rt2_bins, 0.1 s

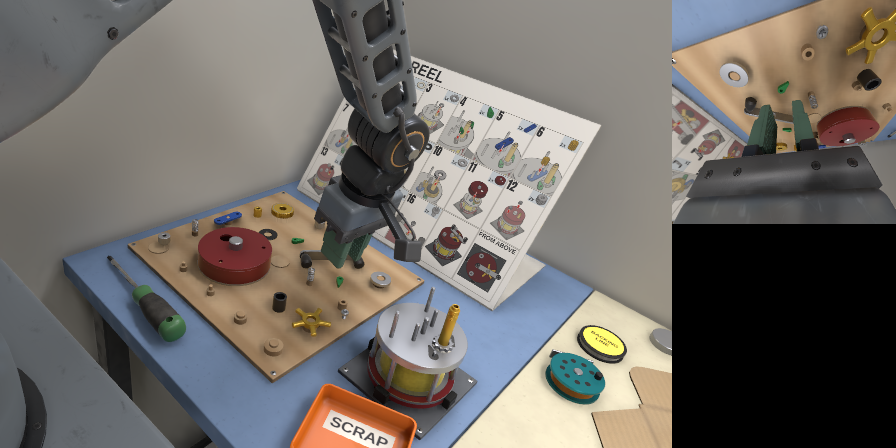R 551 53 53, 2 18 -98, -99 12 0, 22. Base. Camera 58 -277 455, 70 49 -52, 64 -75 15

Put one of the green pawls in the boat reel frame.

0 129 128 128 125 129 114 194 128 128 128
